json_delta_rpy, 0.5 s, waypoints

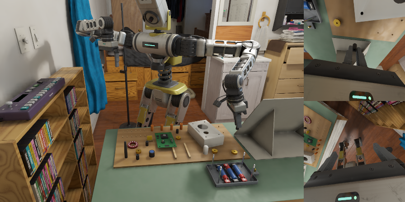R 320 -118 326, 0 0 -100, 0 -100 0, 110. L 165 560 115, -15 21 -97, -80 -60 -1, 13. Base. Camera 1013 748 569, -71 -58 -40, -63 78 0

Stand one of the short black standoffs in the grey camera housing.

{"right": {"position": {"x": 0.1, "y": 0.1, "z": 0.4}}, "left": {"position": {"x": 51.1, "y": 32.6, "z": 70.7}, "rotation": {"roll": -0.3, "pitch": 0.3, "yaw": -6.2}, "grip": 0.08}}
